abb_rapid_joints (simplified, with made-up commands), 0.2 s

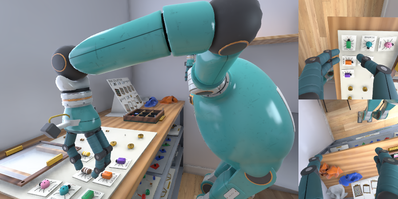R joints 138 116 -79 129 125 -110 -42, 291 -358 245, 0 0 -100, 0 100 0, 126, tips 0 -75 146, 12 74 147, -12 74 147. L joints 101 136 -95 101 -71 81 -6, 248 630 90, -3 -2 -100, 99 16 -4, 41, tips 0 30 146, 12 -29 147, -12 -29 146. Torso joints 414. Base. Camera -43 822 299, 51 -84 -17, -86 -52 -3
T_ROB_R: MoveAbsJ [138.4,116.5,-79.3,129.1,124.8,-109.6,-42.4], v10, fine, tool0;
T_ROB_R: g_MoveTo 126.1;
T_ROB_R: Set_thumb [0.0,-74.9,145.6];
T_ROB_R: Set_index [11.5,73.6,146.7];
T_ROB_R: Set_middle [-11.5,73.6,146.7];
T_ROB_L: MoveAbsJ [101.0,136.3,-95.2,101.0,-71.1,80.8,-6.5], v10, fine, tool0;
T_ROB_L: g_MoveTo 41.5;
T_ROB_L: Set_thumb [0.0,29.8,145.6];
T_ROB_L: Set_index [11.5,-28.9,146.6];
T_ROB_L: Set_middle [-11.5,-28.6,146.3];
Set_torso [414.5];
Set_base [0.0,0.0,0.0];

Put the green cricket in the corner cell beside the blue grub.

T_ROB_L: MoveAbsJ [99.9,135.8,-98.4,99.8,-71.4,77.0,-6.0], v150, fine, tool0;
T_ROB_L: Set_thumb [0.0,29.6,145.6];
T_ROB_L: Set_index [11.5,-29.0,146.5];
T_ROB_L: Set_middle [-11.5,-28.7,146.2];
Set_base [-0.1,0.0,0.0];
